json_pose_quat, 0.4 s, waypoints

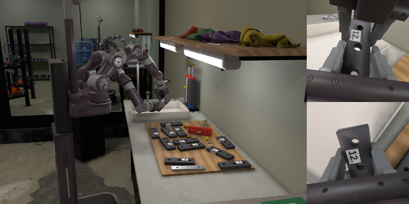R 581 19 149, 33 22 -92, 50 -87 -3, 50. L 541 -3 139, 86 49 -11, 49 -87 -1, 50. Base. Camera -260 -1709 662, 39 88 -26, 92 -40 0
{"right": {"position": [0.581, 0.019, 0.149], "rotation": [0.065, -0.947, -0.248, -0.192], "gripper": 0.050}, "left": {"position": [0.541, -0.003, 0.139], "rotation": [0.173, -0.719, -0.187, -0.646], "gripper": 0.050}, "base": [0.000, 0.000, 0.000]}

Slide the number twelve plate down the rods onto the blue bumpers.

{"right": {"position": [0.580, 0.019, 0.150], "gripper": 0.070}, "left": {"position": [0.542, -0.003, 0.139], "rotation": [0.173, -0.720, -0.187, -0.645], "gripper": 0.039}}
